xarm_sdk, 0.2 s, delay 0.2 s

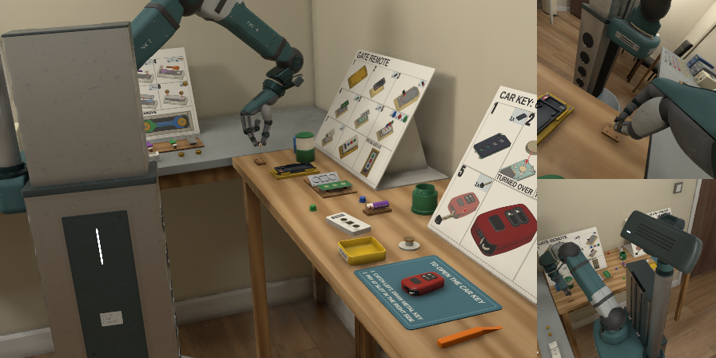R 215 -395 63, -24 0 -97, -14 99 3, 0, tips 15 36 125, 16 56 126, 6 44 68. Base. Camera -1418 -207 514, 94 -12 -32, -15 -99 -7
arm.set_servo_cartesian([215.0, -394.9, 63.0, 178.0, -14.0, -171.6])
arm.set_gripper_position(0)
arm.move_thumb(15.4, 35.5, 124.6)
arm.move_index(16.3, 56.4, 125.7)
arm.move_middle(6.5, 43.7, 68.0)
base.move(0.0, 0.0, 0.0)

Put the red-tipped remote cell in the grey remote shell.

arm.set_servo_cartesian([215.0, -395.0, 68.0, 177.8, -14.1, -171.5])
arm.move_thumb(15.6, 39.3, 123.6)
arm.move_index(17.1, 51.2, 124.1)
arm.move_middle(6.4, 43.6, 67.8)
base.move(-1.1, 0.0, 0.0)
